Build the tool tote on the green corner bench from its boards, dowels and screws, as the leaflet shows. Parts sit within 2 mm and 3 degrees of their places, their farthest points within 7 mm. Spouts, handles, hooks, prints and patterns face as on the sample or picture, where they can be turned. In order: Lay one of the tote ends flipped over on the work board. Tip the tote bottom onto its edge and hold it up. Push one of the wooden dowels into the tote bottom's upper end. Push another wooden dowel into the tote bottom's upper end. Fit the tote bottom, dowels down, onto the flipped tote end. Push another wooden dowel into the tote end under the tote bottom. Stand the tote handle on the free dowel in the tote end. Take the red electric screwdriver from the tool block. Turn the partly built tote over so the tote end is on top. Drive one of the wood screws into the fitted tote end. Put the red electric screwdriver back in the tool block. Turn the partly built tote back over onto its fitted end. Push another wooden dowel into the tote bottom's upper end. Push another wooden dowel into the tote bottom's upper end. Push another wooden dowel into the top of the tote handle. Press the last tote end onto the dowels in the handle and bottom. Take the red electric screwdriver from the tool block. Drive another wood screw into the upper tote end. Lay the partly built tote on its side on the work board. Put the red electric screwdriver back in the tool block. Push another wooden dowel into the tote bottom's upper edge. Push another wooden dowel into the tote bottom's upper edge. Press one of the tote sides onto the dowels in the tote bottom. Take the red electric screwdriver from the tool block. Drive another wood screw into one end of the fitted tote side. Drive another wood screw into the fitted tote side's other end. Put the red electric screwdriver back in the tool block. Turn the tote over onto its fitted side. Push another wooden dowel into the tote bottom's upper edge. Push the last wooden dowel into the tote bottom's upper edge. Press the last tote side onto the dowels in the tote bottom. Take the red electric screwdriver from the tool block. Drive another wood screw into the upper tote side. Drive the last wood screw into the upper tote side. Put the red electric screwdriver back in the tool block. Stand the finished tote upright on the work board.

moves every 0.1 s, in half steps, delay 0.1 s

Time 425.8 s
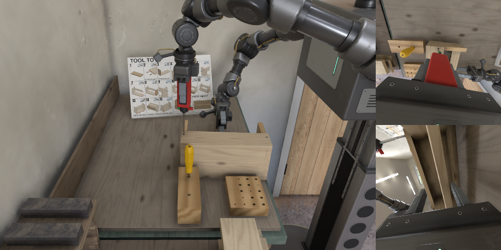C531 R541659505495509400500600509062e576601605 L502609473499600501519500598042e540523426

hold
hold
hold
L500526500
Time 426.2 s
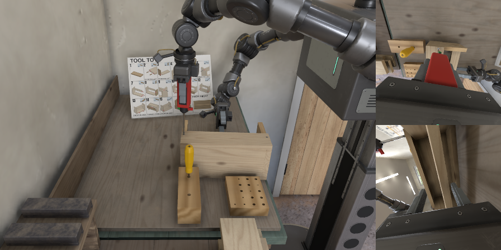C531 R541659505495509400500600509062e576601605 L502609473499600500519500598042e540523426

L500528500
L498530500
L498530500
hold
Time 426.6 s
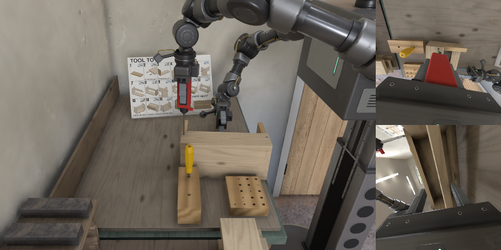C531 R541659505495509400500600509062e576601605 L502610473499600501519500598042e540523426

hold
L498530500
hold
hold
